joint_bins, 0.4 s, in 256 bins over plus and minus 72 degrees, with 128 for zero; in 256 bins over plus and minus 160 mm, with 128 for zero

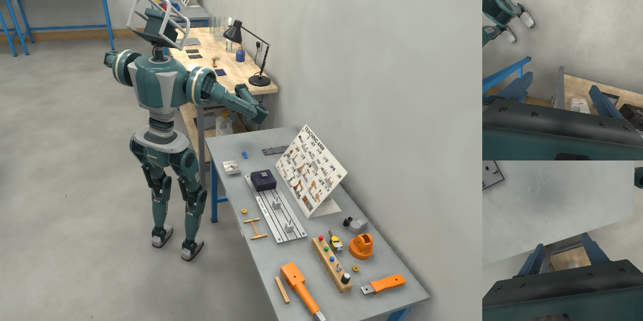R joints 39 50 -54 106 59 -91 10, 418 -260 893, 0 0 -100, -57 82 0, 72. L joints 69 58 -98 103 72 -67 3, 414 288 864, 0 0 -100, 71 70 0, 110. Torso joints 485. Base. Camera -1193 -935 1956, 73 29 -62, 41 -91 5

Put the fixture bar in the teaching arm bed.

114 143 140 119 132 141 153 185 128 128 128 128 128 128 128 255 128 128 128 128
